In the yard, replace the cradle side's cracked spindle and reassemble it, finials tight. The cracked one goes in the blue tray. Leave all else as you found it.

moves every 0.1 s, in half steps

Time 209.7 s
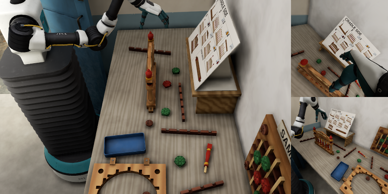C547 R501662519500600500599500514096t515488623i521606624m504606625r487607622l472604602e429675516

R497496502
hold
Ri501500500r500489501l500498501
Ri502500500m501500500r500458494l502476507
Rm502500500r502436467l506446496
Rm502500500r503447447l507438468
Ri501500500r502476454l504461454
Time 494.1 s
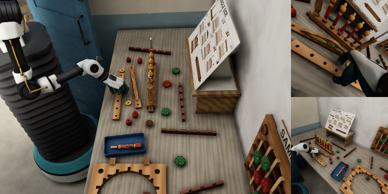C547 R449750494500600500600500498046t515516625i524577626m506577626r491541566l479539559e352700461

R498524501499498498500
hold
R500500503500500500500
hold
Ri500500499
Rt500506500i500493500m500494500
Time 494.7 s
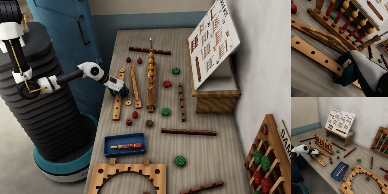C547 R449753494500600500600500498047t515516625i524577626m506577626r491541566l479539559e351700461

Ri500494500
hold
Rt500505500i500493500m500494500
Rt500505500m500494500
Rt500505500i500493500m500494500
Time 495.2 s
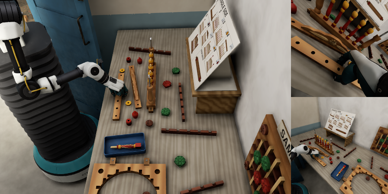C547 R449753494500600500600500498032t515522625i524569626m506569626r491541566l479539559e351700461

Rt500502499i499497499m500499499
Rt500510498i499494498m500496498r500500498l500501499
Rt501518495i498491497m500493496r500500497l500500498
Rt502522494i499489497m500490497l501500497
R501494502r499500497l501500497
R501482502r499500497
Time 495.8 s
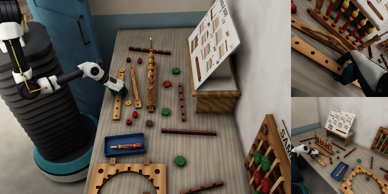C547 R449753494500600500600500498029t515524624i524567625m507568625r490540563l479539556e351700461

R502464503l500500498
R508446507i498489497m499490496r500500497l500500498
R517432509
R535416516r500501497l500501498
R552404521
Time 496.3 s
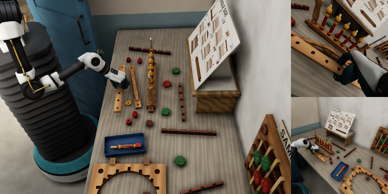C547 R454737496500600500600500498029t515524624i524567625m506567625r490541559l479540553e357700460

R560402524500502500500
R561402526r500501498l500501498
R559404527
R562402527
R565404528r500501499l500501499
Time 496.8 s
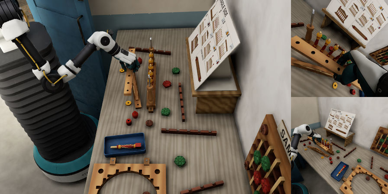C547 R470712502500600500600500497029t515524624i524567625m506567625r490542557l478541551e378698468

R567408531
R570410531
R570414531
R567428527499502498500
R564442523
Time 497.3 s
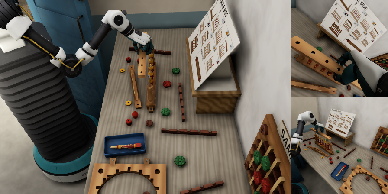C547 R489692509500600500600500496029t515524624i524567625m506567625r490543556l478542551e400689484

R552470515
R536492507
R517512502500502500500
R504518502
R498514501
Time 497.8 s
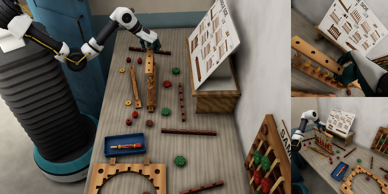C547 R496693511499600500600501496029t515524624i524567625m506567625r490543556l478542551e406685490

hold
hold
hold
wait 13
R493494501
hold
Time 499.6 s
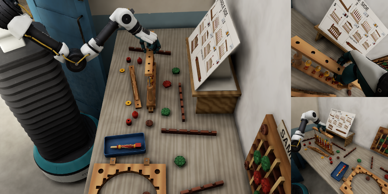C547 R495694511500600500600500496029t515524624i524567625m506567625r490543556l478542551e406685489

hold
hold
R497500502
R497504502499498498500
R496504501
hold
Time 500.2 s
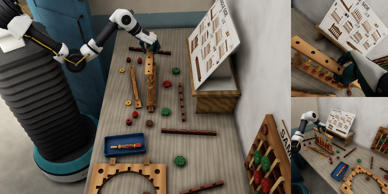C547 R495695511500600499600500496029t515524624i524567625m506567625r490543556l478542551e405686489

hold
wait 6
R497498502
R498500501
R498502501
R497502500502502499500
